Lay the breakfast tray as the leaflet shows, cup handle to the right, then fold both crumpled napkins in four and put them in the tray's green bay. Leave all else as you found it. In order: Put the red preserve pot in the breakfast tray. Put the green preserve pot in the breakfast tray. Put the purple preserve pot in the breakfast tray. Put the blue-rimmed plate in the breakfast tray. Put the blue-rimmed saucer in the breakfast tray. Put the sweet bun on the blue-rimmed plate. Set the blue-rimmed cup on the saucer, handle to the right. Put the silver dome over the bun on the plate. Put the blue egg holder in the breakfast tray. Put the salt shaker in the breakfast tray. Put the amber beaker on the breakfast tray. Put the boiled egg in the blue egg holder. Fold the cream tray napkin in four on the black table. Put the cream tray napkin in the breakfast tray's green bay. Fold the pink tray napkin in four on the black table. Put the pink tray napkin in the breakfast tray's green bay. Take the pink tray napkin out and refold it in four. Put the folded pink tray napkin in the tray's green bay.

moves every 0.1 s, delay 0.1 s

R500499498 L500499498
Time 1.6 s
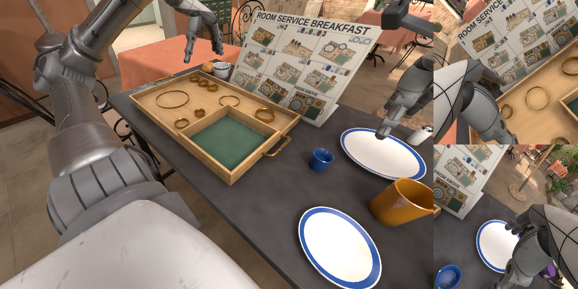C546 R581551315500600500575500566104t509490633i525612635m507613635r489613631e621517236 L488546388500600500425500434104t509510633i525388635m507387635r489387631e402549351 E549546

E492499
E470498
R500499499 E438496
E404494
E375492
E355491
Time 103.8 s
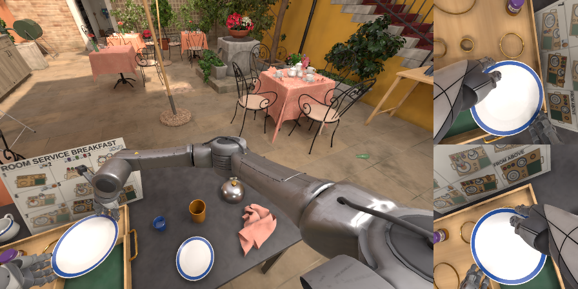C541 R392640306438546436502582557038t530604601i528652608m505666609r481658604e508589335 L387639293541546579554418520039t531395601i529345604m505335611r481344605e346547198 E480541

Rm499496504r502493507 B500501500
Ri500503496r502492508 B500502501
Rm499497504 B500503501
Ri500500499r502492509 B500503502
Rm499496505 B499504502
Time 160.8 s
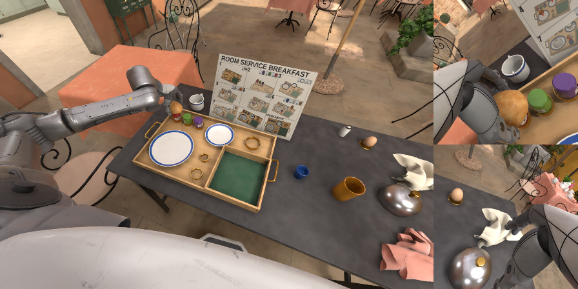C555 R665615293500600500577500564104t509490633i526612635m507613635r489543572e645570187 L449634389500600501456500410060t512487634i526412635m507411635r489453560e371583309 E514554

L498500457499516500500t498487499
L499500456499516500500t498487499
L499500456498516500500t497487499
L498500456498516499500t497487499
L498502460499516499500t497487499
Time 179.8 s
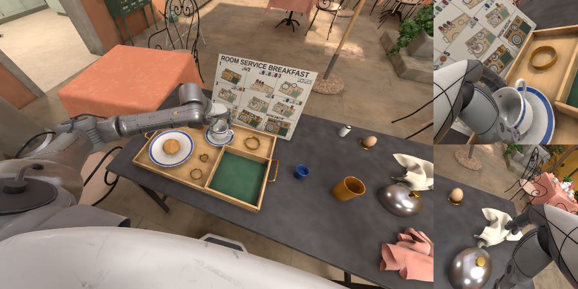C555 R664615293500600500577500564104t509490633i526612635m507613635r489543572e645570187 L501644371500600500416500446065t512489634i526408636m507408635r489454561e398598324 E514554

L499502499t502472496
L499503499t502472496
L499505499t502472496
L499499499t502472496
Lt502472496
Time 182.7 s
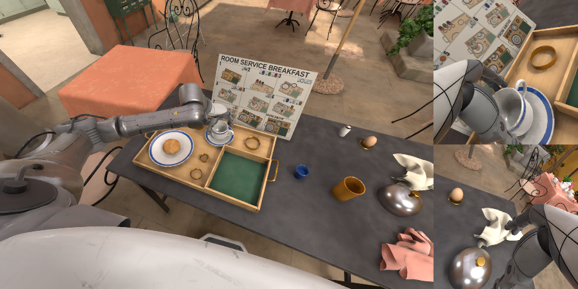C555 R664615293500600499577500564095t510496634i526608636m507608635r489543572e645570187 L501640371500600500416500446095t510505634i526394636m506393635r489456571e398597325 E514554

R499504501500498500500t502511500i500490500m500489500 L497466500
R499505501t502509499i500490499m500489500 L491457502500500499500
R499506501501498500500t502510500i500490500m500489500 L483455505
R499507501501497500500t502510500i500490500m500489500 L469463510500505500500
R499508501500497500500t502511500i500490500m500489500 L458474514500510500500
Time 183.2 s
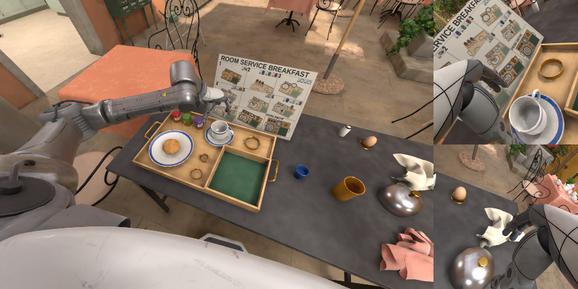C555 R665619294500600500574500567066t512510634i525593636m507593635r489543572e644572187 L495622374500600501414500448095t510505634i526394636m506393635r489456571e391585327 E514554

R499507501500498500500t501504500i500490500m500494500 L451482516499511500500
R498507501500498500500t500509500i500496500m500496500r500500499 L448486517499510500500
R499508501500498500500t500499500m500499500 L448488518499510500500
R499508500501498499500t500502500i500498500m500496500 L448488517500510500500
R500508500t500506499i500495499m500496499 L449487517500510500500
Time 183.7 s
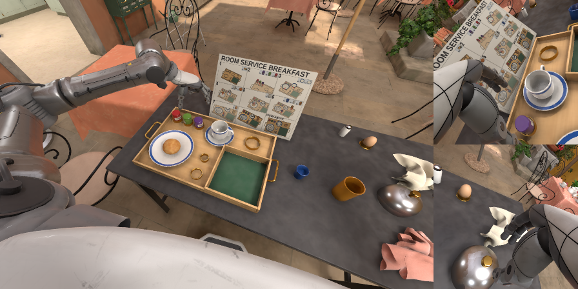C555 R665624295500600500572500570051t513517634i525584635m506584635r489543571e644574187 L467614383500600500406500467095t510505634i526394636m506393635r489456571e377570321 E514554

R499508499500499500500t501521497i499488499m500490498r500501497 L449488517500510500500
R499508500t500501500i500499500m500499500r500500501 L449488517499511500500
R499508500i500503501m500502501r500500501 L449489517499511500500
R500509500 L448488516500511500500
R499508499 L448489515500511501500
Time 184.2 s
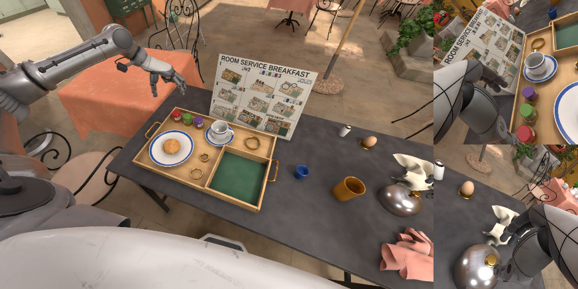C555 R665628295500600500571500570045t514521634i525582636m507582635r489543571e643577187 L444609392501600500401501484095t510505634i526394636m506393635r489456571e371562317 E514554

R499508499 L448489514500512501500
R499508499 L449490514499512501500
R500507499 L454491512499511501500
R500506499 L461493510499510501500
R500504499 L472494507500508502500
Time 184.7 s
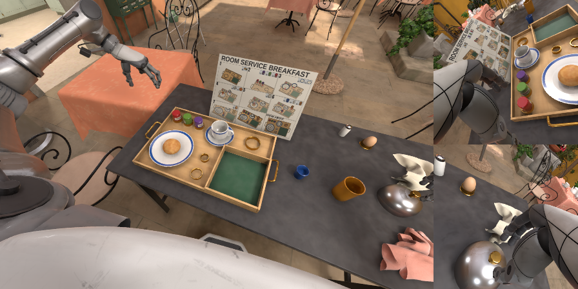C555 R665632295500600500571500570047t514520634i525583636m507583635r489543571e643580187 L420604398502600500400502504095t510505634i526394636m506393635r489456571e373560319 E514554

R500503499 L480496504500506502500
L490498501
hold
hold
L500500499
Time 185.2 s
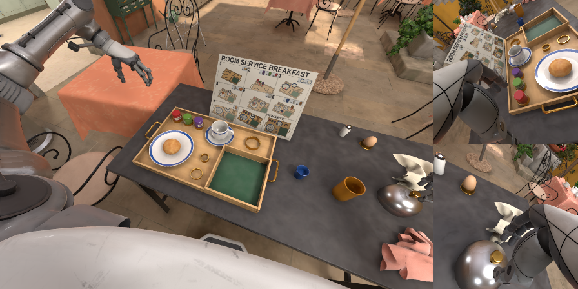C555 R665633295500600500571500570047t514520634i525583636m507583635r489543571e642581187 L415603400501600500400501510095t510505634i526394636m506393635r489456571e375559321 E514554

hold
R499499499
L500500499
R499499499
hold
L500499499
hold
R500503499t500503501i500496500m500497500
R500509499t501505501i500494500m500495500
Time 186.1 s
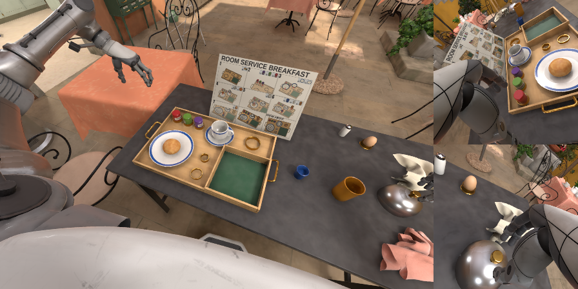C555 R665633295500600500571500570047t514520634i525583636m507583635r489543571e642581187 L415603400500600500400500510095t510505634i526394636m506393635r489456571e375560321 E514554

R500514498
R501515498t500504499i500497499
R501511499501501500500t501512498i500494499m500494499r500500498
R500505499t500501500i501500500m500499500r500500501
Rt500498500i500501500r500500501
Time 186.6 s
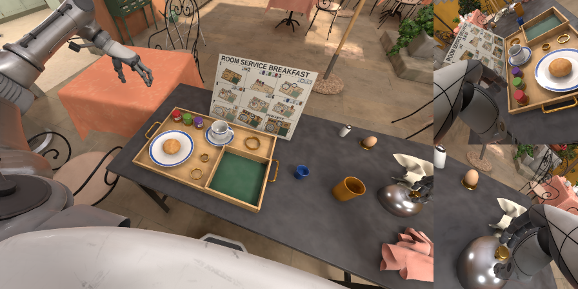C555 R665640295500600500572500570027t515531633i525574635m506575635r489543570e641585187 L415603400500600500400500510095t510505634i526394636m506393635r489456571e375560321 E514554

Rt499494501r500500501
Ri500501500
Rt501504500i500496500m500497500
Rt501506500m500495500
Ri500496500
